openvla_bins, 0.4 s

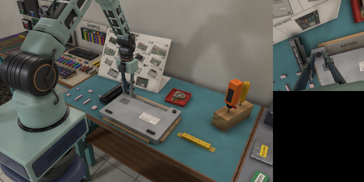R -44 -7 1174, 1 82 57, 81 33 -49, 32. Base. Camera 709, -2 -83 -56

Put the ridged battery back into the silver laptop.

126 118 123 128 128 128 58 128 128 128
